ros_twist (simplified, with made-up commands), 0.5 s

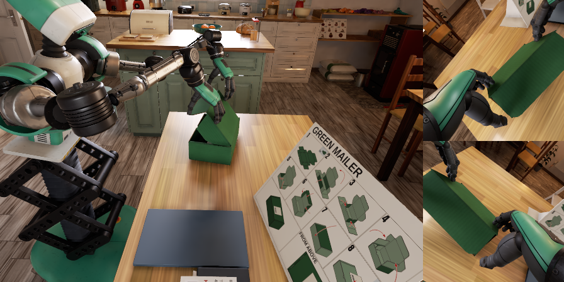R 549 -34 993, -25 16 -96, 97 9 -24, 80, tips 15 0 125, 21 96 125, 4 95 126, -13 93 121, -28 94 107. L 600 177 991, -30 -5 -95, -84 48 24, 79, tips 15 0 125, 21 -95 126, 4 -94 125, -12 -96 122, -27 -96 106. Base. Camera 570 -871 1400, 1 85 -52, 100 0 3

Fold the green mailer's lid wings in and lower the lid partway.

right_twist: {linear: {x: 0.006, y: 0.022, z: 0.003}, angular: {x: 0.24, y: -0.03, z: -0.60}}
right_gripper: {position: 0.079}
right_thumb: {thumb_x: 0.000, thumb_y: -0.010, thumb_z: -0.002}
right_index: {index_x: 0.000, index_y: 0.004, index_z: -0.001}
right_middle: {middle_x: 0.000, middle_y: -0.002, middle_z: 0.000}
right_ring: {ring_x: 0.000, ring_y: 0.008, ring_z: 0.000}
right_little: {little_x: 0.000, little_y: 0.008, little_z: -0.003}
left_twist: {linear: {x: -0.004, y: -0.023, z: 0.003}, angular: {x: -0.24, y: 0.08, z: 0.60}}
left_gripper: {position: 0.079}
left_thumb: {thumb_x: 0.000, thumb_y: 0.012, thumb_z: -0.002}
left_index: {index_x: 0.000, index_y: -0.003, index_z: -0.001}
left_middle: {middle_x: 0.000, middle_y: 0.000, middle_z: 0.000}
left_ring: {ring_x: 0.000, ring_y: 0.000, ring_z: 0.000}
left_little: {little_x: -0.002, little_y: -0.001, little_z: 0.000}
cmd_vel: {linear: {x: 0.000, y: 0.000}, angular: {z: 0.000}}
